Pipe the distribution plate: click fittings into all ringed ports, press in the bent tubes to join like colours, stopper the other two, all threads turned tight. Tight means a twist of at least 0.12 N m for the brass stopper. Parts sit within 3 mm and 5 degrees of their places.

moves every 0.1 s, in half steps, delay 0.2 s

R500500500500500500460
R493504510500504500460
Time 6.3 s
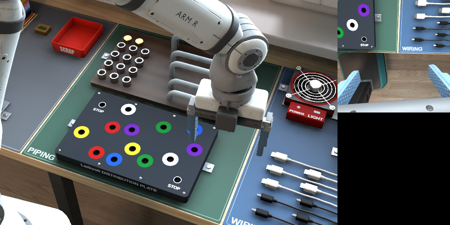C548 R521687398500600500596500474110e456569368

R485510525500508500460
R473518546500512500500
R460524567500520500460
R452530578501524499460
R448532583501524499460
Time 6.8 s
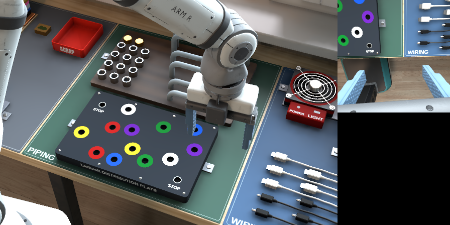C548 R516690407500600500593500464082e455570372

R449532584501526501460
R449532584501526501466
R451532585500526500500
R448532585500526500500
R448532585501526501500
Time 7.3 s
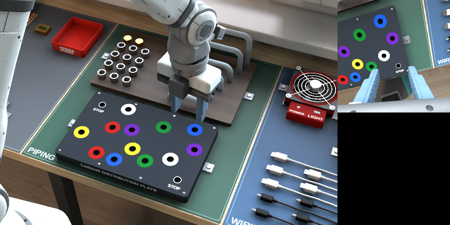C548 R502699430500600499582499443037e455573385

R449532584503526500500
R449532584503526500500
R448532585501526501500
R448532585501526501500
R449532584501526501500
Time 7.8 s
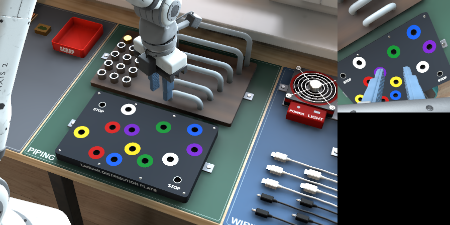C548 R487708453500600500565500424030e453580401

R449532584500526500500
R449532584500526500500
R451530582503524500500
R455528575503522500500
R464524559501518501500
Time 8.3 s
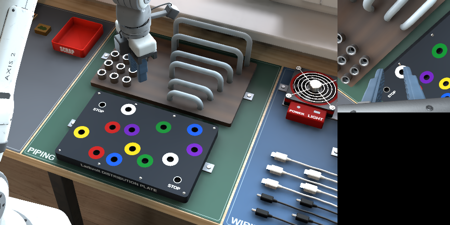C548 R473717476500600500545499411030e449590417

R475516542501512501500
R487506523500508500500
hold
R500500500
hold
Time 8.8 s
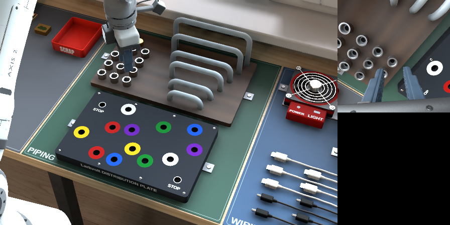C548 R467721486500600499535499406030e446596424

hold
hold
R500512500
R497528500
R496544502
R496552502
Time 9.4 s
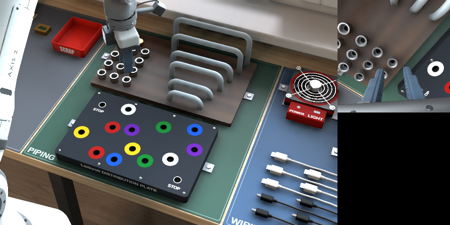C548 R467724486500600499536499407030e447598425

R499550501
R499542501
R500528500
R500514500
hold
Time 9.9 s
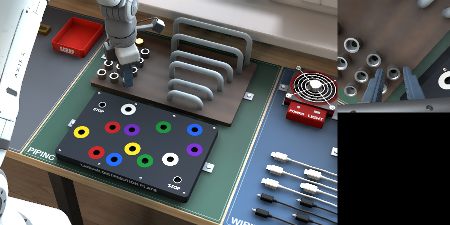C548 R466736486500600499536499407030e448605430

hold
R500500500503500500470
hold
R500498500500500500500
hold
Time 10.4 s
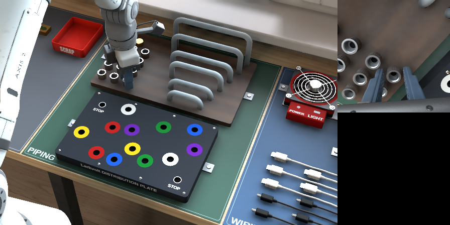C548 R466736486500600501536500407030e448605430

hold
hold
R500496500
R500482500
R501468496
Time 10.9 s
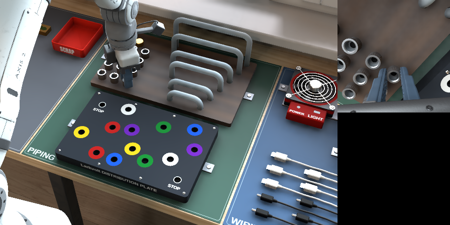C548 R466736487500600500536500407021e448605430

R512468481
R527476462
R546486439
R559492421
R565498413
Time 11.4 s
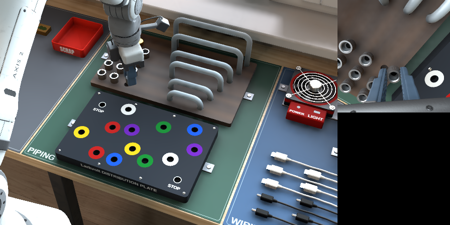C548 R472730479500600500536500407021e451598424

R566500411
R566498411
R566498411
R566498411
R566498411
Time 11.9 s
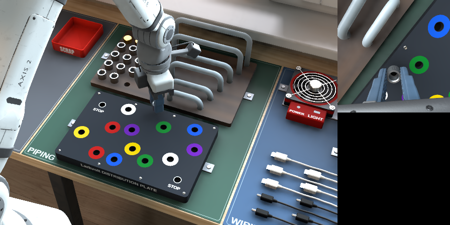C548 R490729455500600501536501407021e462592412

R563498417
R557498424
R543498442
R528498464
R514500483
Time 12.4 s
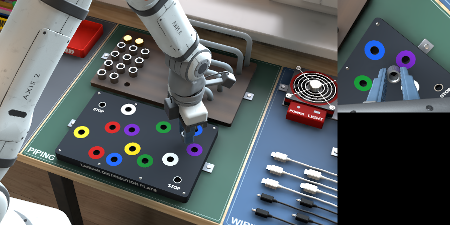C548 R506729434500600501536501407021e472590400

hold
hold
hold
R503506503
R506512505
R504514504
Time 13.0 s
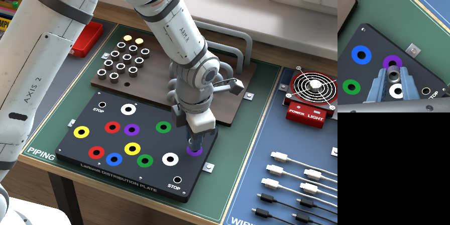C548 R508729432500600500536500407021e473590399

R501512501
R500510500
R500510500
hold
hold
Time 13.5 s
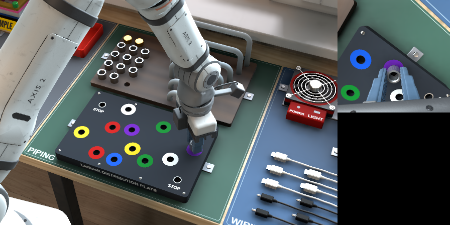C548 R509732433500600500536500407021e475593401

hold
hold
R500508500
R500516500
R500520500
R499524499
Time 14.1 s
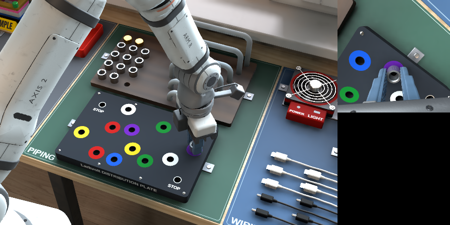C548 R509734433500600500536500407021e476593402

hold
hold
R499516499
R499506499
R499504499
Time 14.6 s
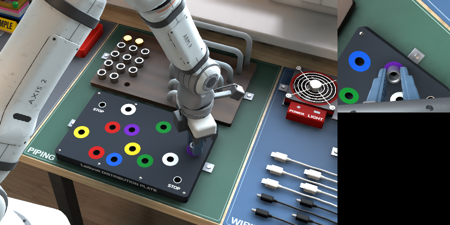C548 R509734433501600501535500407021e476593402

R499502499499500501510
R499500499499500501509
hold
hold
R500498500
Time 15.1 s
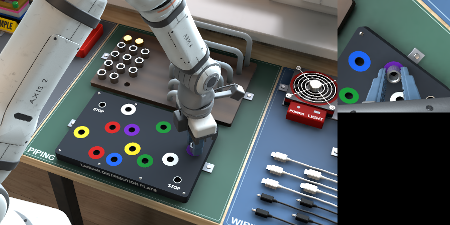C548 R509734433500600500535500406030e476593401

R500488500
R499476501
R495462506
R485456516
R466468539
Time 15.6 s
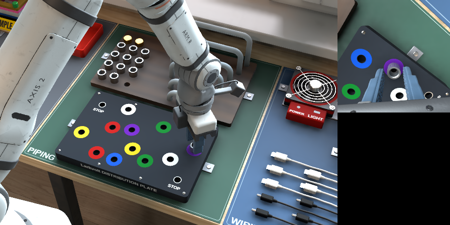C548 R508729433500600500535500406030e473590400

R446486561
R433502577
R429508582
R428512583
R427512585
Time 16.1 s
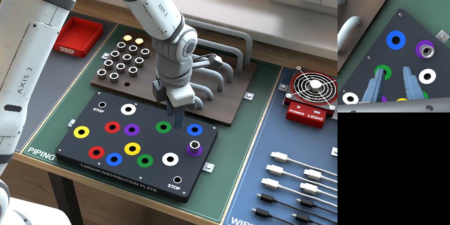C548 R494725450500600499535499407030e463589408

R427510585
R428510583
R427512582
R427510582
R431510580
